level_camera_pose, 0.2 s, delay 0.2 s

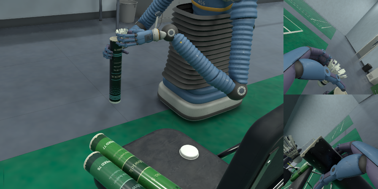R -87 581 1437, 38 -1 -92, -92 -1 -38, 73, tips 15 -4 143, 23 83 142, 6 84 143, -11 87 138. L -64 454 1383, -87 14 47, 46 -9 88, 55, tips 17 -10 144, 25 -83 143, 7 -77 144, -11 -103 137. Camera 1080, 3 50 86, 100 -7 0
R478645609538499408408499462073t500500500i500500500m500500500r500500500 L484613596413514547546491588055t500500500i500500500m500500500r500500500

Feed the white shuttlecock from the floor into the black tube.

R478645609538499408408499462057t500511502i499490499m500496499r500496500 L476605612418501557557499582041t501497501i500505500m500503499
